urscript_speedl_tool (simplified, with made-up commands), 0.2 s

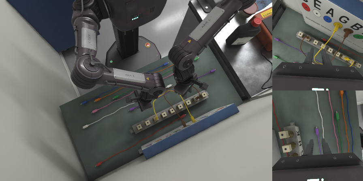R 5 1046 155, -26 96 -11, -36 1 93, 26. L 245 923 189, 29 92 -27, -65 -2 -76, 26. Base. Camera 1143, 0 98 22, 100 0 0

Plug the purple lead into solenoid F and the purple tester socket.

right: speedl(in_tool([0.000, -0.005, 0.100, 0.06, 0.26, -0.25]), a=5)
right: rq_move(195)
left: speedl(in_tool([-0.092, -0.192, -0.014, 0.24, -0.06, -0.66]), a=5)
left: rq_move(195)
set_base([0.000, 0.000, 0.00])
